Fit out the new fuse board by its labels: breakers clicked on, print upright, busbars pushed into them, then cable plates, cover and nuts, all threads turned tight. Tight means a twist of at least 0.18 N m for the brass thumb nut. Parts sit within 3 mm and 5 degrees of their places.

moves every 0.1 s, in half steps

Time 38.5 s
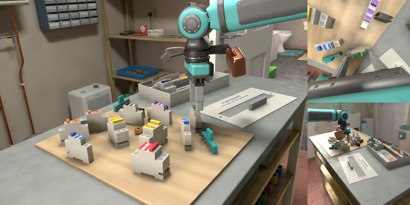C521 R529576436500600500492500600062

R504536500
R503520499
hold
hold
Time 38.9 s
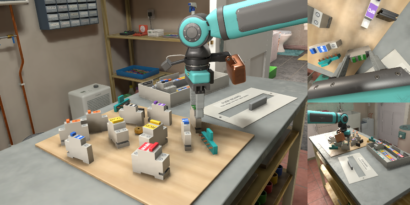C521 R529580436500600500492500600062

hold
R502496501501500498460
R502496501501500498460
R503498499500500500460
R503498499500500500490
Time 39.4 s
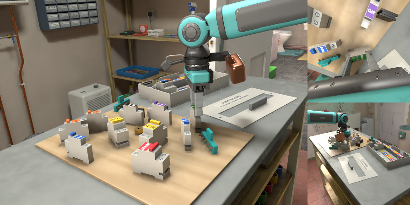C521 R529580436500600500492500600043

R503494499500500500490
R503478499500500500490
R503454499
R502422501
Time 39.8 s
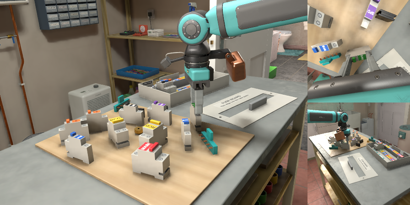C521 R529577436500600500492500600043

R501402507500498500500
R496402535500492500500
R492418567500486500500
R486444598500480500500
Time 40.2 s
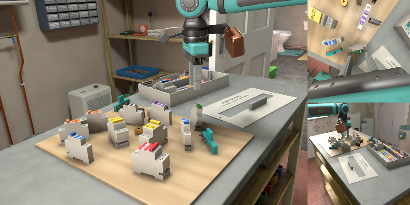C521 R528560442501600500487500599033

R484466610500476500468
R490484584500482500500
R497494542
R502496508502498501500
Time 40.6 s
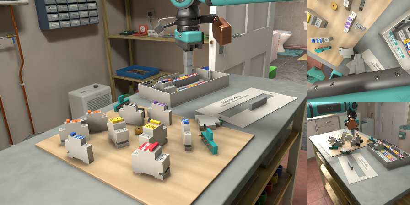C521 R526556457501600499476501597000

hold
hold
R504498498499500502540
R517504487500504509540
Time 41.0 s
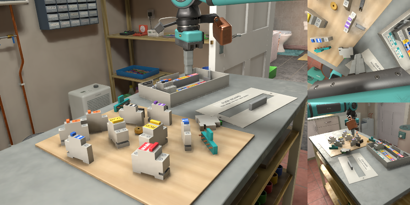C521 R526556457500600500476500597000

R532508472498508520540
R553518454497514533537
R566526443497518542500
R572538437494522547500
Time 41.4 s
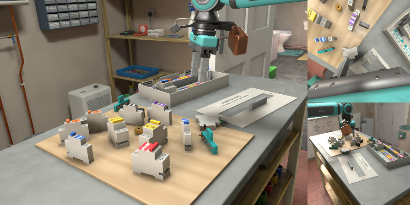C521 R534560450483599499484498599058

R569550438492520546500
R554574453493516537500
R538590466495510525500
R521592484
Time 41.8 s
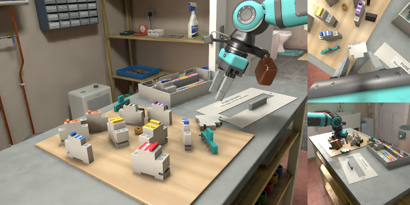C521 R544572440459591498495499600058

R508576493
R504550498
R501528498
R503510499
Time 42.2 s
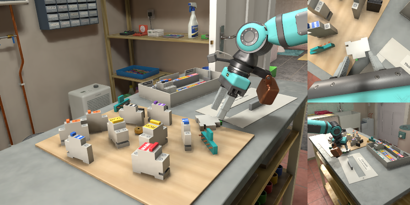C521 R545584440458591498495500600058

hold
hold
hold
R503514499
R504528498
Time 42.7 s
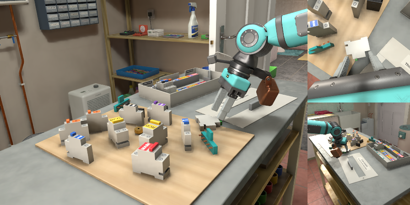C521 R545585440458591498495500600058

R503534499
R503526499
hold
R501504498
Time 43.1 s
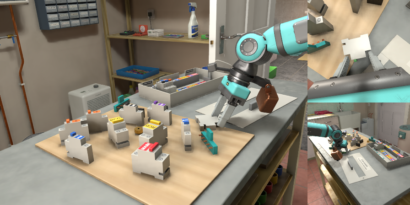C521 R545590440458591498495500600058

hold
hold
R503498499
R503498499498500499460
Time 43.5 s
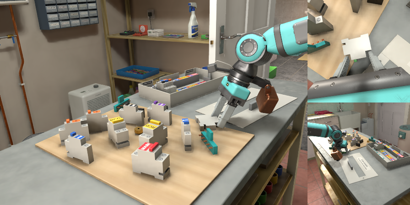C521 R545590440458591498495500600057

R503498499500500500460
R500498500500500500460
R501498498500500500490
R501494498500500500490
R503476499500500500490
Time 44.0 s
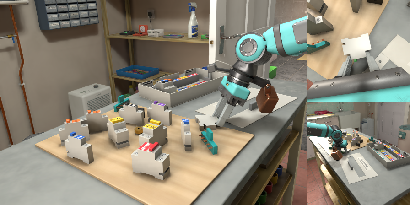C521 R545590440458591498495500600043

R503450499
R502418501
R501396498
R501386498502500501500
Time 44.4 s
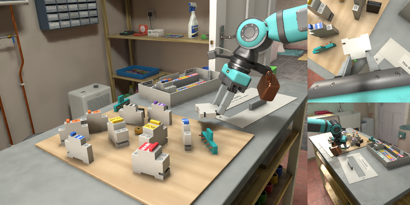C521 R545578440458591498495500600043

R502388497505496498500
R504408493521488491500
R505432487537478484500
R505458482545472477500
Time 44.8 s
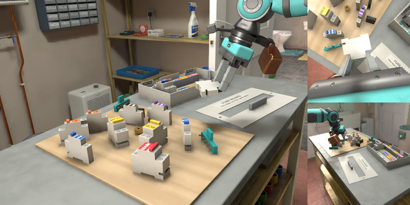C521 R545561439463593506488489599043

R506472481546470475500
R505482482545470473500
R505486482545470473500
R505490482543470469500
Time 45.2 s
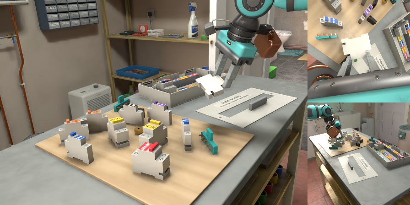C521 R546558436475594525469468590043

R506490481542470466500
R506492481541472464500
R508492482540472463500
R508494482538472462500
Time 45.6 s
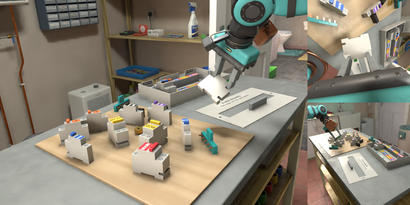C521 R547556433488588546445456571043

R506494481537474459500
R506496481535476458500
R504496481535476455500
R506500481533478454500
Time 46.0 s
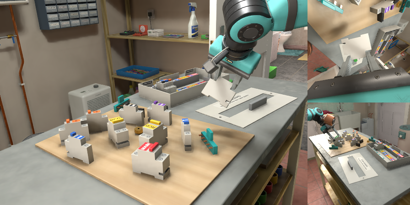C521 R548556429503575566421461547043

R506502481532478451500
R507506479532482451500
R506512481530484450500
R506528481528486451500
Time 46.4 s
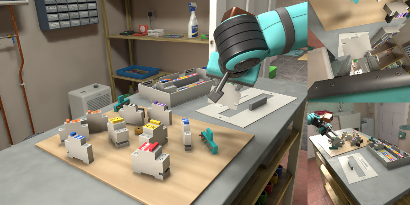C521 R549557425514557581407481530043

R506544481525488452500
R503560486517492466500
R504562493510496483500
R504550498
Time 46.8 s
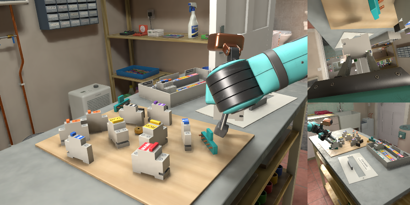C521 R549567423521542588403500523043

R504530500
hold
hold
R503498499
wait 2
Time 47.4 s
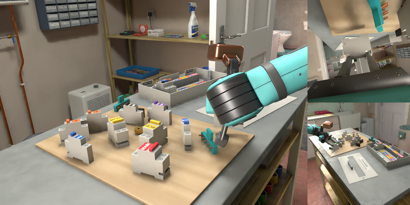C521 R549571422521542588403500523043

R502514501
R503530502
R503534502
R503524499
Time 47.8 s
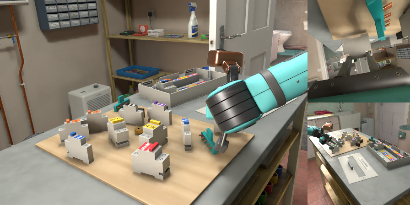C521 R549576423521542588403500523043

R503510499
hold
hold
R503498499
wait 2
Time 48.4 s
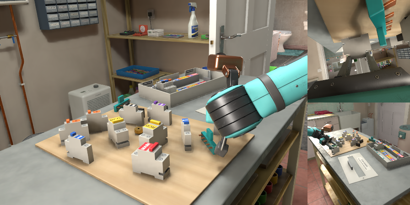C521 R549577423521542588403500523043

hold
R503498499500500500516
hold
hold
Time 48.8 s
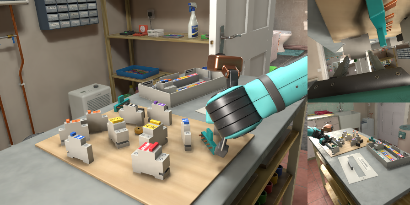C521 R549578422521542588403501523059

hold
R503486502
R503464502
R503436502497500501500
R502410501493500501500
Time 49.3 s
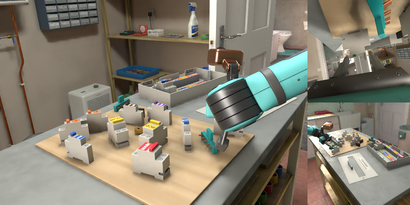C521 R549572423521542588403501523059

R503414502478500506500
R504442505455500511500
R504476505436500516500
R502498505426500518500
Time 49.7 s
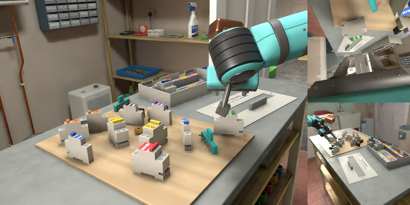C521 R550561423518563575403501523059

R503506502425500519500
R502508501425500519500
R503510499425500519500
R501514498423500518500
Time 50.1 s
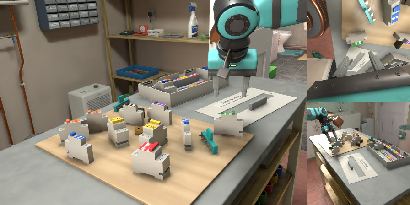C521 R550563424509593537403501523059

R501522498433500517500
R501536498448500514500
R502538497467500509500
R502532497
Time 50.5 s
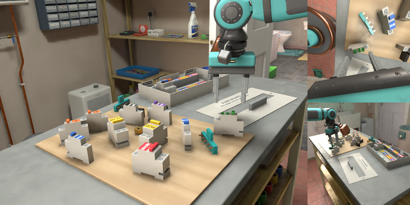C521 R549568424501600504403500522059

R502516497
R503506499
hold
hold
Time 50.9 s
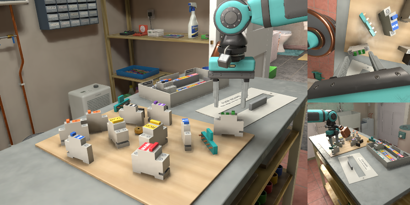C521 R550572423500600500403500522059

hold
R501520498500502500503
R501540498
R501548498
R503536499
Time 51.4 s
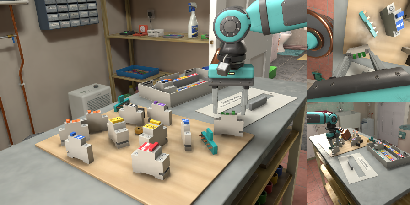C521 R549577423500600500403500523062

R503520499
hold
hold
hold
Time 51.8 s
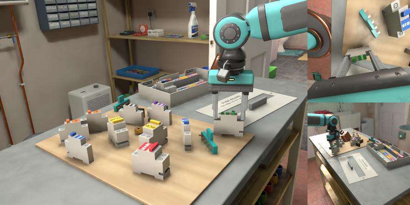C521 R549580423500600500403500523062

R503498499500500500460
R503498499500500500460
R503498499500500500460
R503498499500500500490
R500494500500500500490
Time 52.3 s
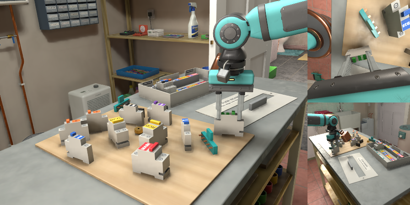C521 R550580423500600500403500523043

R500476500500500500490
R502450501
R502418501
R500398509500502500500
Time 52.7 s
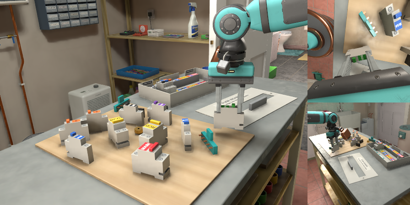C521 R549573423500600500403500523043

R487400539500508500500
R477418574500514500500
R465448602500520500500
R461470614500522500500
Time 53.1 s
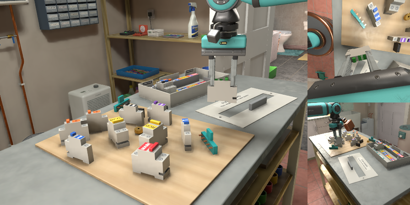C521 R545558434500600500405500531043

R460484620500524500500
R460492620500524500500
R459496622502524501500
R460498620502524501500
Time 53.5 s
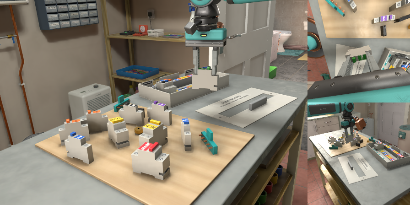C521 R538556456500600499411501545043

R459498622502524501500
R460498620500524500500
R457498621500524500500
R458498619502526501500
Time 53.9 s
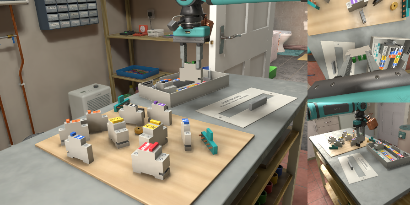C521 R531556476500600499417501556043

R458498619502524501500
R460500620502524501500
R459502622500524500500
R460506615500524500500
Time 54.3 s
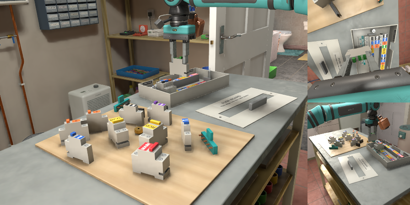C521 R522556501500600500429500570043

R467514594500520500500
R478522568502514501500
R489520535
R497516514
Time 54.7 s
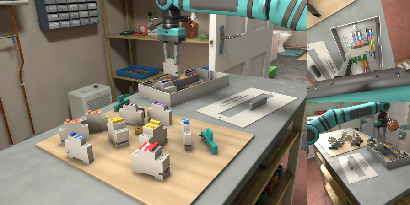C521 R517560516500600500436500577043

hold
R501502498500500500500
hold
hold
hold
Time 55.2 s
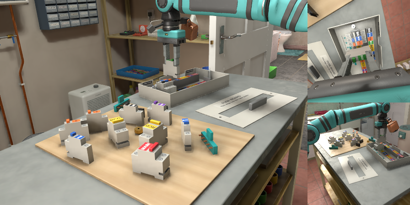C521 R516562516500600500436500577043

hold
R502496497
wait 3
R501518498
R500540500500502500500
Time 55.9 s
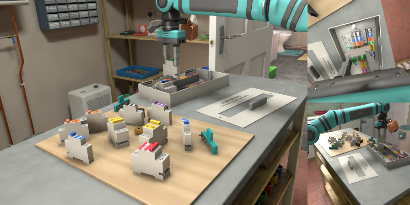C521 R516562516500600500436500577043

R498558499
R498562499
R500558496
R500550496
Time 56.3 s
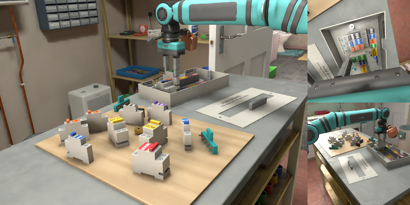C521 R516574516500600500437500578043

R500538496
R499530497
R501532498
R501536498
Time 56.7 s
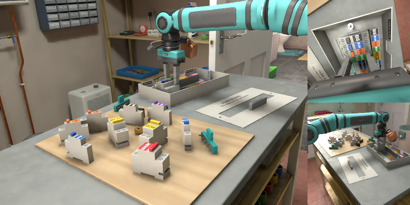C521 R516580515500600500437500578043

R500540500
R500544500
R500522500
R500498500
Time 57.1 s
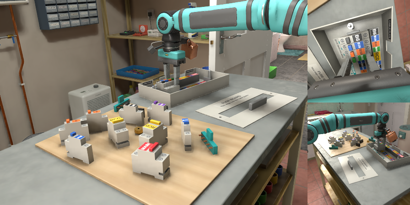C521 R516581515499600500437499578043

R501492498
R501492498
hold
hold
R501492498499500497519
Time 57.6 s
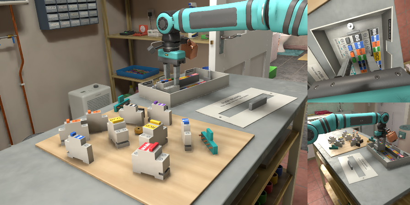C521 R516581515499600500437499578043

hold
hold
hold
R503486499
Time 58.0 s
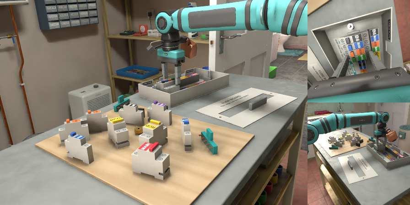C521 R516580515500600500437500578062

R503466499
R494448483
R481440452500502500500
R466448421500504500500
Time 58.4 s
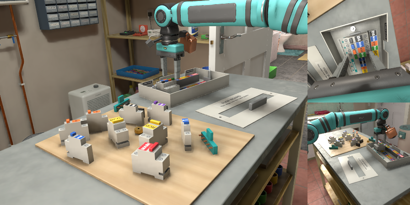C521 R515574514501600500437500578062

R458464400500506500500
R453480393500508500500
R451490387499508502500
R450494385499506502500
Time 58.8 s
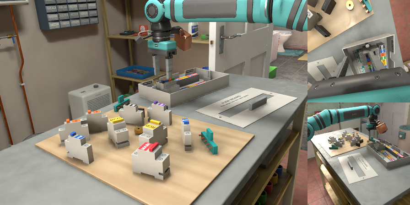C521 R506568494501600500441500581062

R450496385499506502500
R449498386500508500500
R451496387500508500500
R451496387499508502500
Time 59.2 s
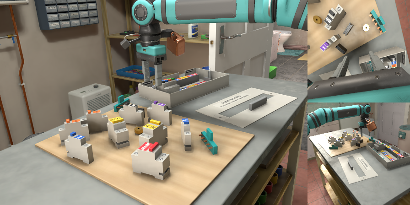C521 R496568473501600501445500583062

R451498387499506502500
R451498387499506502500
R451498387498506499500
R451496387498508499500
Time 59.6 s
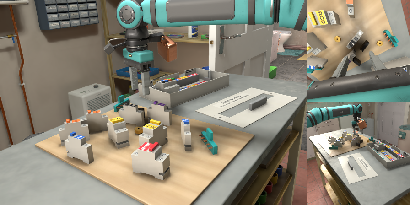C521 R487568452500600501448500586062

R451498387497508501500
R451498387499506502500
R453498388499506502500
R458502400499506502500
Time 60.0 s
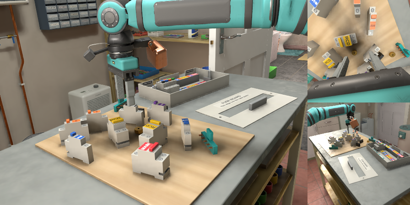C521 R478568434500600500452500588062

R466510421499506502500
R478514449
R491514474
R499510493
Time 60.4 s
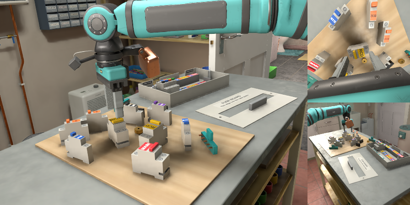C521 R472571421500600500455500589062

hold
hold
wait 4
R503496502
hold
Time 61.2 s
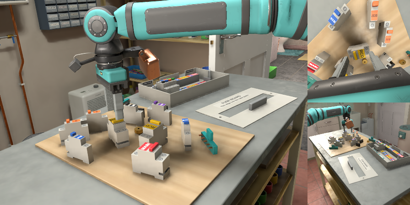C521 R472572420500600500455500589062

hold
hold
R504518500
R505538498
R505546498
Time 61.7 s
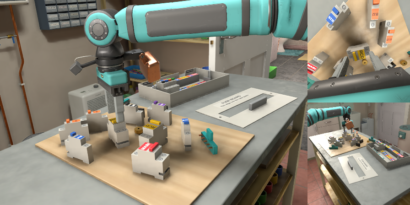C521 R472575420500600500455500589062

R504536500
R504518500
hold
R503498499
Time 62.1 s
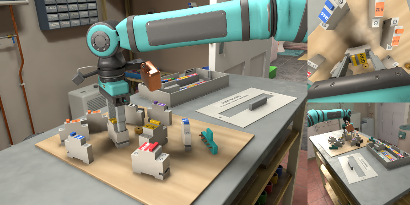C521 R473580420500600500455500589062

hold
hold
R503496499500500500460
R503496499500500500460
R502496501500500500460
